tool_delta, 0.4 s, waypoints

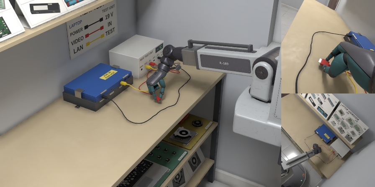R 59 1039 1727, 9 98 -18, -90 0 -44, 2, tips 15 29 121, 16 59 122, 7 32 72, -8 29 66, -17 31 57. Base. Camera 1074, -1 51 86, 100 2 0

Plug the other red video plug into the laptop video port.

R504532501493499534498t502522492i504479492m500500499r500500498l500500501
